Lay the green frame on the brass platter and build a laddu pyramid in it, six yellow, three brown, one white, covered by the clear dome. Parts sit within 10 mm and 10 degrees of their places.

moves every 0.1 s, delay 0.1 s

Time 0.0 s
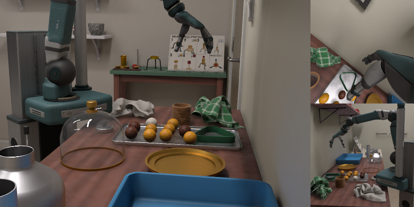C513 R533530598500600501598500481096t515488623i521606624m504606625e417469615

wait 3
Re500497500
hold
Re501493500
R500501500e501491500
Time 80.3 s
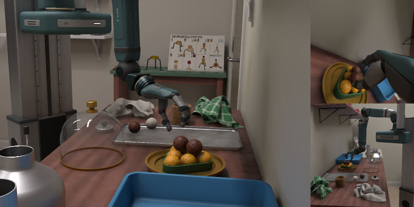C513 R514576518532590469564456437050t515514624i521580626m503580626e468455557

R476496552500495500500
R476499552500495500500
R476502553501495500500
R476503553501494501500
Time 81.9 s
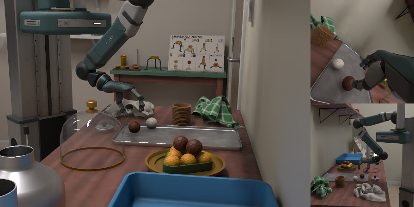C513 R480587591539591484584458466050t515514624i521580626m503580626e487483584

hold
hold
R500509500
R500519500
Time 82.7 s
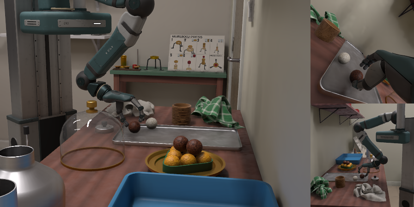C513 R480596592539591484584458466050t515514624i521580626m503580626e486491585

R500505500
hold
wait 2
Rt500506500i500495500m501494500
hold
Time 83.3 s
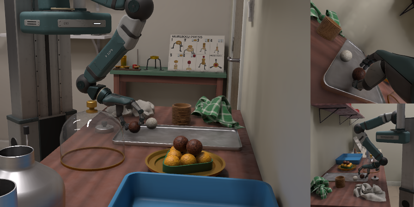C513 R480598592539591484584458466050t515514624i521580626m503580626e485493585

Ri500494500m500494500
Rt500504500i500494500m500494500
Rt500504500i500494500m500499500
Rt500499500i500496500
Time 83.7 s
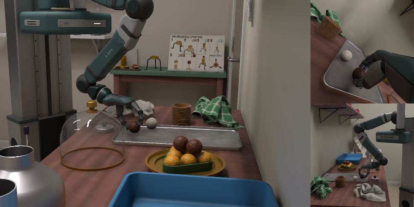C513 R480598592539591484584458466039t515519624i521573626m504574626e485493585

Rt500503499i500497499m500498499
Rt500507499i500496499m500496499
R500495500t500505499i500498499m500497499
R500485499t501505499i500497499
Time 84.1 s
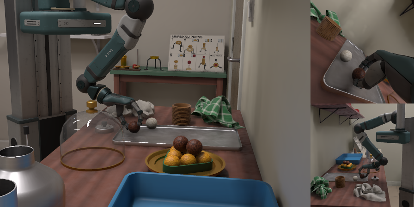C513 R480598592539591484584458466037t515520624i521571626m504573626e485493585

R504476490500503500500
R510471476500507500500t501506499
R515472462500510500500i500497500
R518477454500511500500t500507499i500496499m500497499
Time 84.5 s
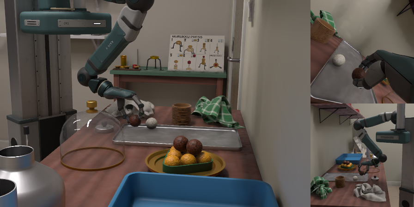C513 R482590587538591483582458462037t516520624i521571625m504572625e485484581

R519482450500511500500t500508499
R520484448500511499500i499495499
R520486447499510499500
R520487447499509500500t500508499
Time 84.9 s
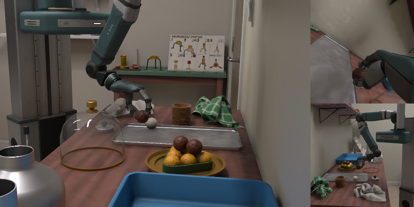C513 R490582567535591477575458450036t516520624i521571625m504572625e480467569

R520488447499508500500
R520489447500508500500
R519491447500507500500
R520491446499506500500
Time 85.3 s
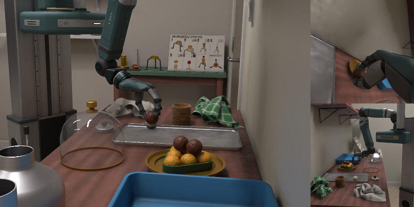C513 R498577546533590473569457442036t515520624i521571625m504572625e473455562

R520492446499506499500
R520493446499506499500
R519495446500505500500
R519496446500505500500
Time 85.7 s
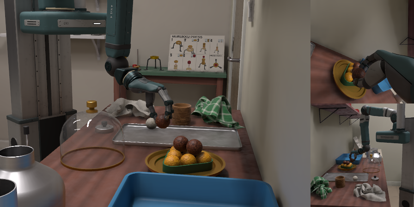C513 R507574524531590469563456436036t515520624i521571625m504572625e467451558

R519500449500504500500
R516505455499503500500
R512510467499502500500
R505513483
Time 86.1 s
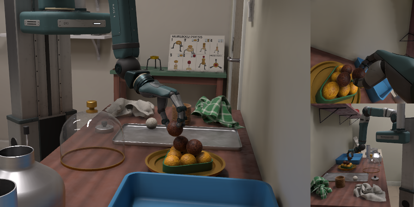C513 R514574503529590468560457433036t515520624i521571625m504572625e464454554

R501512495
Rt499507499i500496500m500498500
Rt499505499i500497500
hold
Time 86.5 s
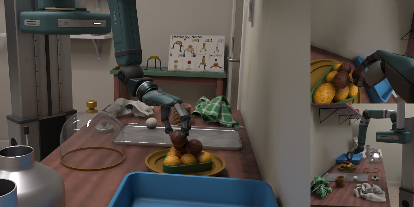C513 R516579499529590467559456432036t515520624i521571625m504572625e464460553

hold
R500506500
R500512500
R500515500
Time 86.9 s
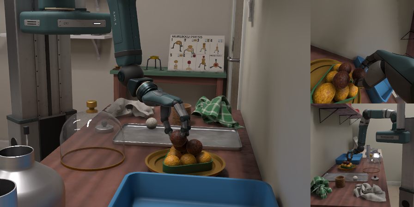C513 R516579499529590467559456432036t514520624i521571626m504572626e464460552

R500514500
R500510500
R499506501
R500502500
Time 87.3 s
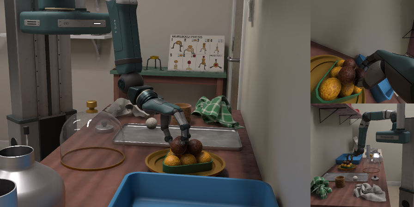C513 R516585499529590467559456432036t514520624i521571626m504572626e464466552

R500501500
hold
hold
Rt500504500i500498500m500498500
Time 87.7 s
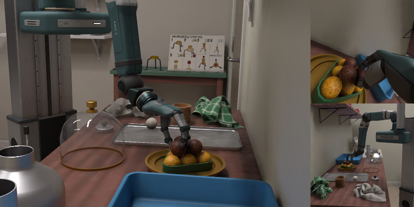C513 R516586499529590467559456432036t514520624i521571626m504572626e464466552

R500501500t500501500i500499500m500499500
R500500500t500499500i500501500m500501500
R500497500t500497500i500503500m500503500
R499489500t500495500i500505500m500506500
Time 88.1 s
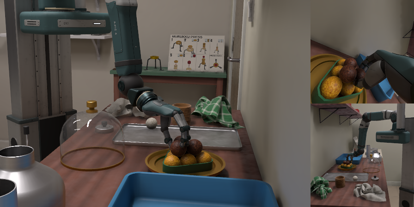C513 R516586499529590467559456432038t514519624i521572626m504573626e464466552

R499481503t500495500i500508500m500507500
R497477515500499500500t501497500m500505500
R495478529500497500500m500502499
R492483542500496500500i500501499
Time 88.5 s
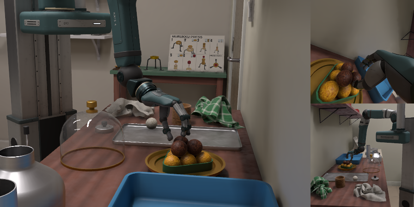C513 R515578503529590467560456433050t515514624i521579626m504580626e464460553

R490489549500495500500
R490495554500494500500
R490499555501493500500
R490501556501493500500
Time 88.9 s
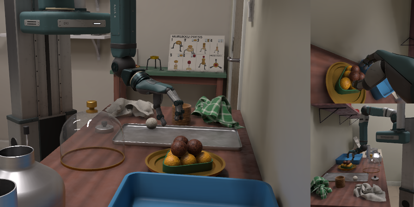C513 R511574520531590469564456437051t515514624i521580625m504580625e467452558

R490502555501492501500
R490502555500492501500
R490503555500491500500
R490504555501491500500
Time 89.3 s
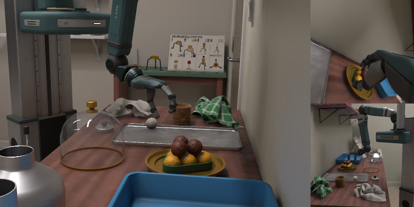C513 R506574545534590473571457445051t515514624i521580625m504580625e473451565

R491505555501490500500
R491505555501489500500
R490506555500488500500
R490507555500488500500
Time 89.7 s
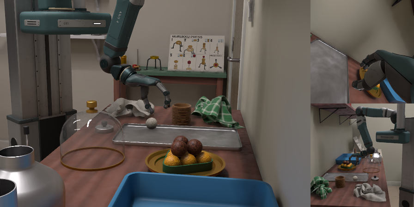C513 R502576568537590479579457456051t515514624i521580625m504580625e481456574

R490508554501487500500
R490509555501486501500
R490510554500486500500
R491513548500486500500
